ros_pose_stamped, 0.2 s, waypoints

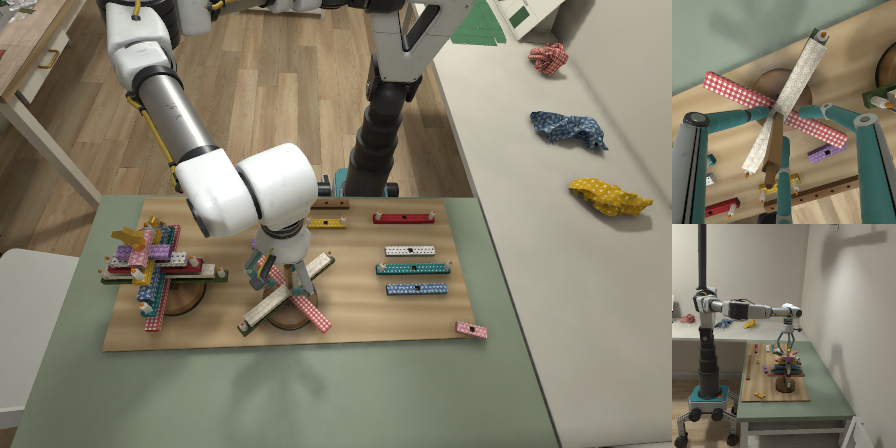R 585 -294 128, 3 0 -100, -79 -61 -3, 42, tips 0 -28 200, 23 14 199, -23 14 199. Base. Camera 823 -270 740, -51 11 -85, 6 99 9
pose: {position: {x: 0.5845, y: -0.2940, z: 0.1281}, orientation: {x: -0.898, y: 0.440, z: -0.016, w: 0.006}}
gripper: {position: 0.0418}
thumb: {thumb_x: 0.0000, thumb_y: -0.0276, thumb_z: 0.1995}
index: {index_x: 0.0234, index_y: 0.0140, index_z: 0.1992}
middle: {middle_x: -0.0232, middle_y: 0.0137, middle_z: 0.1992}
base: {forward: 0.0000, left: 0.0000, turn_left: 0.000}

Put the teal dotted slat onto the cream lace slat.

pose: {position: {x: 0.5842, y: -0.2938, z: 0.1857}, orientation: {x: -0.898, y: 0.440, z: -0.016, w: 0.006}}
gripper: {position: 0.0417}
thumb: {thumb_x: 0.0000, thumb_y: -0.0282, thumb_z: 0.1995}
index: {index_x: 0.0235, index_y: 0.0139, index_z: 0.1993}
middle: {middle_x: -0.0231, middle_y: 0.0137, middle_z: 0.1992}
base: {forward: 0.0001, left: 0.0000, turn_left: 0.000}
